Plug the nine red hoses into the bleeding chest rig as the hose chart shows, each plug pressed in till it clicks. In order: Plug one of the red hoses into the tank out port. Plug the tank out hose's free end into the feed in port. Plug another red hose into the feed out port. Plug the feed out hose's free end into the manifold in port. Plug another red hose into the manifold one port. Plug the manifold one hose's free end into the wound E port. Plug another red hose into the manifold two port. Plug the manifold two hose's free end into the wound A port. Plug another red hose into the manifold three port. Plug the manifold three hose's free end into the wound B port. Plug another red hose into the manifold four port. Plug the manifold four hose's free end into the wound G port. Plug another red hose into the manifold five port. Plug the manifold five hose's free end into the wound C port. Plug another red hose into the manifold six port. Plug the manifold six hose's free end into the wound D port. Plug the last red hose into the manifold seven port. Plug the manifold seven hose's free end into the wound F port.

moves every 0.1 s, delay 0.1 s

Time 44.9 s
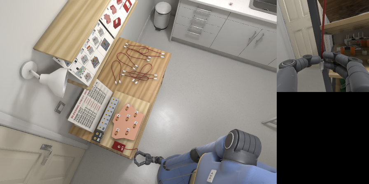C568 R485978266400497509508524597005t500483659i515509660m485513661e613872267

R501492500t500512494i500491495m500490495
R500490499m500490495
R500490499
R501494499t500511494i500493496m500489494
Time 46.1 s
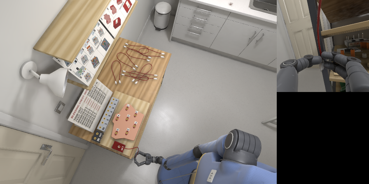C568 R485973266400497508507524597000t500486658i515505659m485512660e619873272

R505497498
R511494495e513501509
R514487494e521500515
R509475496
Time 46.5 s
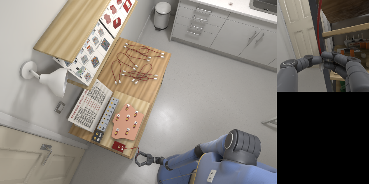C568 R488972265400497508508524597000t500486658i515505659m485512660e623873274

R501461499501500501500
R499449500501502501500
R501442500501504500500t500512493e535493537
R506439499501504499500e534491535
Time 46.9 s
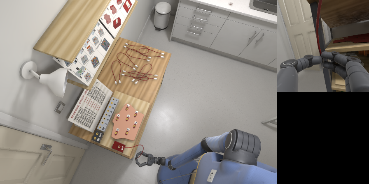C568 R489954264401498511510523597000t500487658i515505659m485511660e637872287

R509438500501505498500e533490530
R512439500500505498500e531490525
R512440500500504499500e528490522
R508439502500502499500e523489525
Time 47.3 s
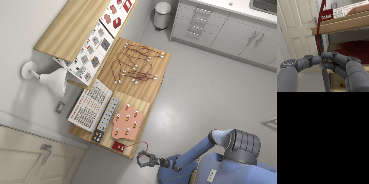C568 R493931265402502518518522596000t500487658i515505659m485511660e652868302

R503438506500500498500e517487529
R499439509500498498500e513486534
R497439510499496498500t500510494i500493496m500490495e510485538
R495440513498494498500t500507496i500496498m500493497e505482545
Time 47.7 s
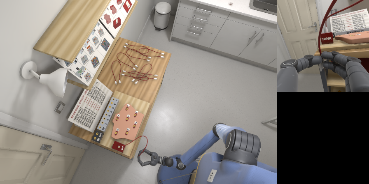C568 R495901268402507517518522596000t500487658i515505659m485511660e660862314

R492441515498492497500t500508496i500495498m500492497e500478552
R486444518498489497500t500509495i500494497m500491496e493472562
R480447521498486497500t500511494i500493496m500490495e485465571
R472455523499483497500t500512493i500492495m500489494e475457578
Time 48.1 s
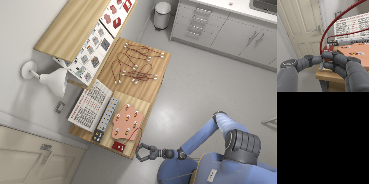C568 R491879274401512506509524597000t500486659i515505660m485511661e660853336

R464465525500481497500t500513492i500491495m500488494
R458475526500480498500
R456484524501481498500e473471540
R451490522502482499500e478494511
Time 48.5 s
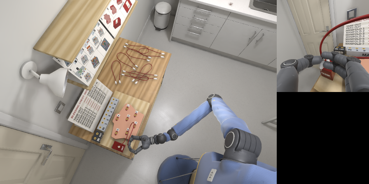C568 R474863285404517478482525595000t500487659i515505660m485511661e646836365

R448495520503482500500e472509494
R444499520503483501500e457507497
R443504519503485502500
R440506517504487503500
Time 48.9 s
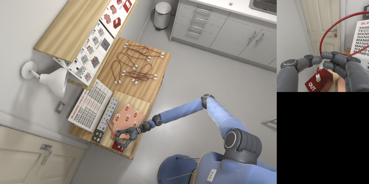C568 R451861293412517456459520589000t500487659i515505660m485511661e633837365

R440509513505489504500
R441510509505490506500e435496495
R443510506505492507500e436494492
R443508506506493508500e435491490
